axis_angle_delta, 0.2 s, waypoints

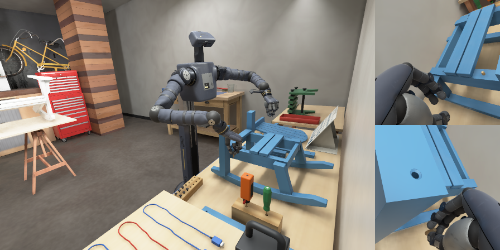R 495 -323 228, 0 0 -100, 69 72 0, 0, tips 15 38 124, 24 54 126, 6 51 125, -10 40 64, -21 39 58. L 506 177 310, 12 -12 -99, -72 68 -17, 17, tips 15 -31 124, 24 -62 125, 6 -63 125, -10 -40 66, -21 -39 60. Base. Camera 915 -1109 664, -65 70 -30, 75 66 -7

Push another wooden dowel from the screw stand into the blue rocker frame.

right position: 1.1 5.1 1.6; rotation: 0.70 -0.71 -0.06 0.2; thumb: 0.0 0.2 -0.1; index: 0.0 -0.1 -0.1; middle: 0.0 0.0 0.0; ring: 0.0 0.0 0.0; little: 0.0 0.0 0.0
left position: 0.0 0.0 0.0; gripper: 1.7; thumb: 0.1 0.0 0.0; index: 0.0 0.0 0.0; middle: 0.0 0.0 0.0; ring: 0.0 0.0 0.0; little: 0.0 0.0 0.0
base: 0.0 0.0 0.0
